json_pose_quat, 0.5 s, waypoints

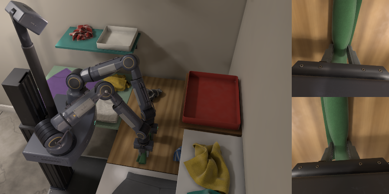R 490 -19 766, 0 -1 -100, 100 -6 0, 35. L 498 112 767, 0 0 -100, -100 6 0, 35. Base. Camera 681 -927 2154, -13 70 -70, 99 16 -2
{"right": {"position": [0.490, -0.019, 0.766], "rotation": [0.001, 0.728, 0.686, -0.003], "gripper": 0.035}, "left": {"position": [0.498, 0.112, 0.767], "rotation": [0.001, -0.686, 0.728, 0.000], "gripper": 0.035}, "base": [0.000, 0.000, 0.000]}

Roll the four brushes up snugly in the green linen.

{"right": {"position": [0.491, -0.019, 0.766], "rotation": [-0.002, 0.728, 0.686, -0.002], "gripper": 0.027}, "left": {"position": [0.499, 0.112, 0.766], "rotation": [0.000, -0.686, 0.728, 0.002], "gripper": 0.028}}
